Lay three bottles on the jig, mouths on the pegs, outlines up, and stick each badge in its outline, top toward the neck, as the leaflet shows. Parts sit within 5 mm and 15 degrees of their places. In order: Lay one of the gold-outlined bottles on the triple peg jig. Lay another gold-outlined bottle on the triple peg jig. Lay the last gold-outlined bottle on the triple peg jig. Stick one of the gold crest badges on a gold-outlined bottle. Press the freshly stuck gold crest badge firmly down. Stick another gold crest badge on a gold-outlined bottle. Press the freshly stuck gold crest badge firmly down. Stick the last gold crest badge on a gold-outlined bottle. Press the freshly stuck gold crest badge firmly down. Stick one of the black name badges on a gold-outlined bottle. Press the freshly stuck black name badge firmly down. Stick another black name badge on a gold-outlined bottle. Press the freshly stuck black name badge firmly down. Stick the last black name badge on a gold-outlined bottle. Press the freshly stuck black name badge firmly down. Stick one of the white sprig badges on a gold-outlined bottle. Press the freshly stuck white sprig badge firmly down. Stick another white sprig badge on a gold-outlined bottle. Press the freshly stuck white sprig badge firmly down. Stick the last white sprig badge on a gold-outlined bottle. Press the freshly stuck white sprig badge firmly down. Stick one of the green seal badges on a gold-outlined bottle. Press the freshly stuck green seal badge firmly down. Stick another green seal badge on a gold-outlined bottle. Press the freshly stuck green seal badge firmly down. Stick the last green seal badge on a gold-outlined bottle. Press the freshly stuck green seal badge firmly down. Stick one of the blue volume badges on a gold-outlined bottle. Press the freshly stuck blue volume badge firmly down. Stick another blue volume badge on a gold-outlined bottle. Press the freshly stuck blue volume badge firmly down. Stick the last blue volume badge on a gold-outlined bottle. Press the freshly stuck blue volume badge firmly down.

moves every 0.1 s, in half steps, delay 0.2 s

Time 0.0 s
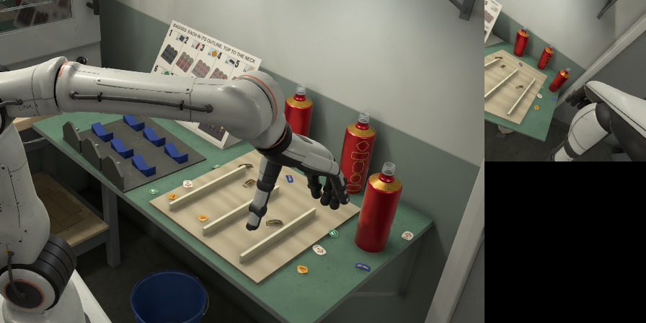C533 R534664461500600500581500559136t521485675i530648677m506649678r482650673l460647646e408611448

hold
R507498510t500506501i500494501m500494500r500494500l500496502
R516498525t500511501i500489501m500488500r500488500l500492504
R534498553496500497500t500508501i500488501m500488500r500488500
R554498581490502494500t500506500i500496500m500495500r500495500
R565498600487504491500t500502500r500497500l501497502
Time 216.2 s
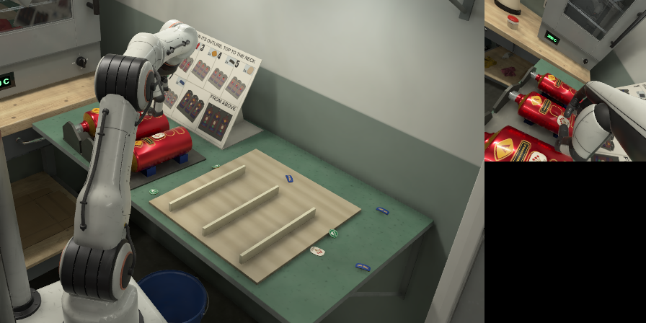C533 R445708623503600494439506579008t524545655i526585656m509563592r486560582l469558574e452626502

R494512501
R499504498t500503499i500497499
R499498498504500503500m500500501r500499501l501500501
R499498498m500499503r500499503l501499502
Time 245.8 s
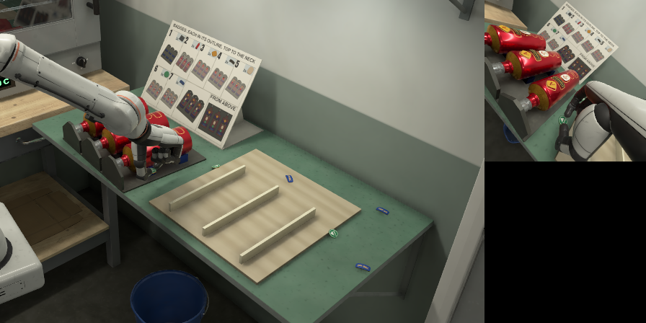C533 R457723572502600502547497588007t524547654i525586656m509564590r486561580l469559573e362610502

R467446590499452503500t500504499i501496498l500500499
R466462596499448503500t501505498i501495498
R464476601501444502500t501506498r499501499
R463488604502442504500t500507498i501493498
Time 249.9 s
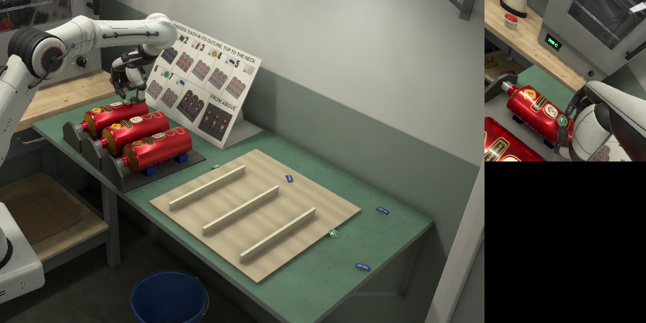C533 R428714652504600496427506569015t524541654i524593656m509561602r486557590l469557580e394635552

R520504477487500486500
R505506491491500491500r500500501l501500502
R496510497495500494500l501499501
R496512497l501499501
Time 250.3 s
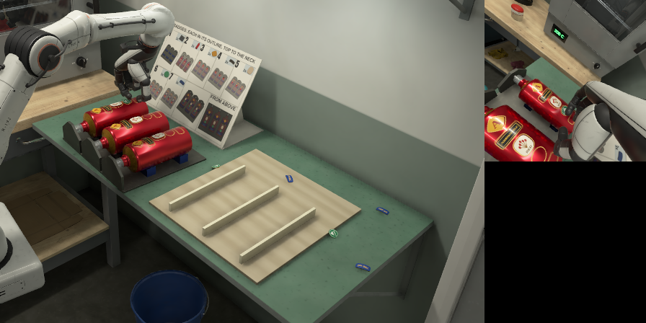C533 R434712646515598486429521567017t524540654i524593656m509561605r486557593l469557583e393634552

hold
Ri500501501
R501494497l500500501
R499486498i500501502
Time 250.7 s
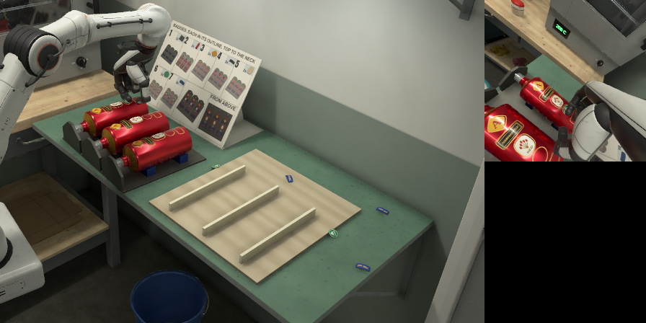C533 R434714646518597483430524567016t524540654i524592655m509561605r486557594l470556584e393634552

R495488503
R490496507
R494508505i500500499
R497512499
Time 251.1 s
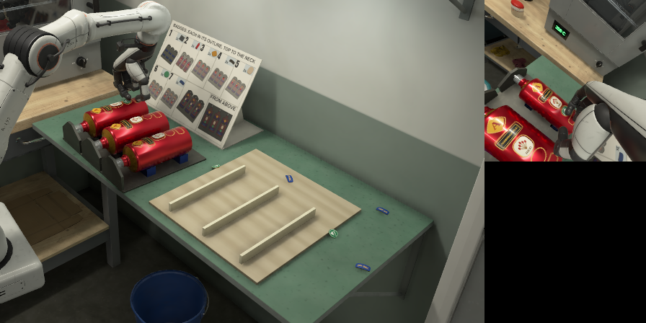C533 R433712647518597483430524567017t524540654i524594657m509561605r486557594l469556585e392634552

hold
R500504496
Ri499501501
Ri499501502
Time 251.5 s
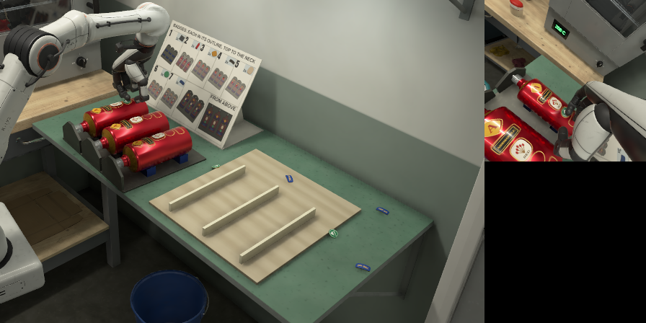C533 R432713648518597483430524567016t524540654i525593655m509561605r486557594l469556585e392635553

R502502495
R504494494i499502502
R512484488t500498500i499504502
R537468471i499504501
R566456453499502498500i500501499
R591462435497504499500
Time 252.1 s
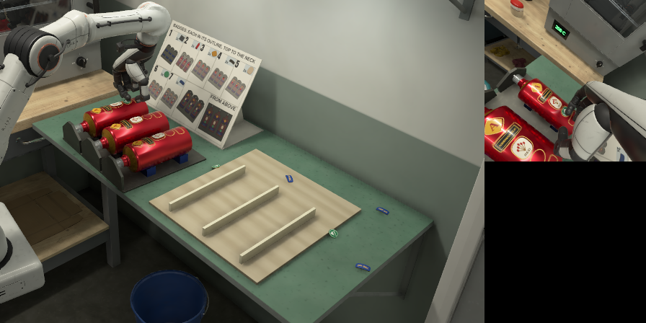C533 R433712647518597483430524567017t524539654i524595657m509561605r486557594l469556585e393634553

R605472426496504497500
R610482424496504497500
R611488421496506497500
R611496421496506495500
